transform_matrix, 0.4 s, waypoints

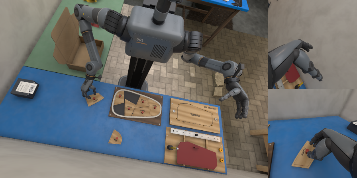R 351 -328 59, 31 35 -88, 74 -67 -1, 27, tips 17 25 123, 25 68 125, 6 68 124, -13 40 67. L 394 426 460, 85 -52 -11, -52 -85 2, 96, tips 17 13 122, 29 -106 123, 6 -107 125, -18 -107 121. Base. Camera 625 -86 992, -39 6 -92, -16 98 13
right matrix: 0.593 0.743 0.311 0.351 0.653 -0.669 0.355 -0.328 0.471 -0.008 -0.882 0.059; gripper: 0.027; thumb: 0.017 0.025 0.123; index: 0.025 0.068 0.125; middle: 0.006 0.068 0.124; ring: -0.013 0.040 0.067
left matrix: 0.101 -0.522 0.847 0.394 -0.041 -0.853 -0.521 0.426 0.994 0.018 -0.108 0.460; gripper: 0.096; thumb: 0.017 0.013 0.122; index: 0.029 -0.106 0.123; middle: 0.006 -0.107 0.125; ring: -0.018 -0.107 0.121
base: 0.000 0.000 0.000

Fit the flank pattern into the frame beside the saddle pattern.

right matrix: 0.585 0.751 0.307 0.360 0.659 -0.661 0.359 -0.317 0.473 -0.008 -0.881 0.030; gripper: 0.013; thumb: 0.017 0.032 0.124; index: 0.025 0.061 0.124; middle: 0.006 0.060 0.124; ring: -0.013 0.040 0.066
left matrix: 0.100 -0.522 0.847 0.393 -0.041 -0.853 -0.521 0.426 0.994 0.018 -0.107 0.461
base: 0.000 0.000 -0.001
